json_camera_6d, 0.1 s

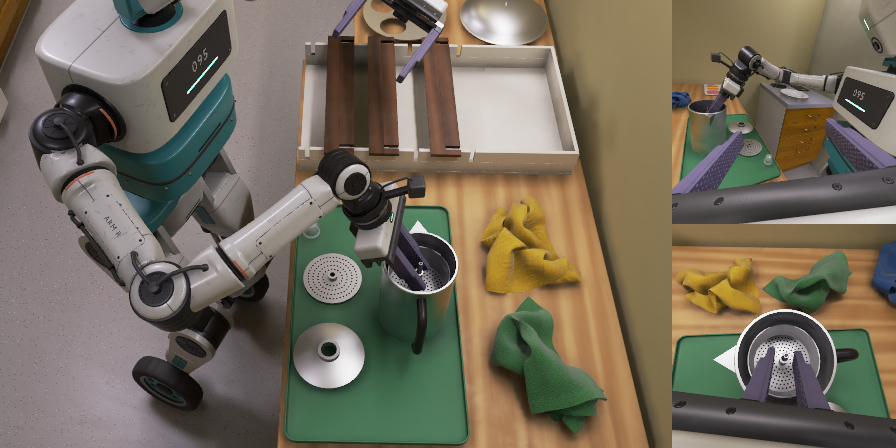R 136 84 1190, 48 60 64, -21 79 -58, 28. L 62 -306 1282, -54 77 -34, -82 -57 -1, 128. Camera 1146, 0 -59 -81
{"right": {"position": [0.136, 0.084, 1.190], "rotation": [0.850, -0.143, -0.506, -0.210, 0.790, -0.575], "gripper": 0.028}, "left": {"position": [0.062, -0.306, 1.282], "rotation": [0.198, -0.275, -0.941, -0.821, -0.570, -0.006], "gripper": 0.128}}

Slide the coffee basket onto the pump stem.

{"right": {"position": [0.136, 0.083, 1.190], "rotation": [0.850, -0.143, -0.507, -0.210, 0.790, -0.576], "gripper": 0.028}, "left": {"position": [0.062, -0.306, 1.282], "rotation": [0.198, -0.275, -0.941, -0.821, -0.570, -0.006], "gripper": 0.128}}
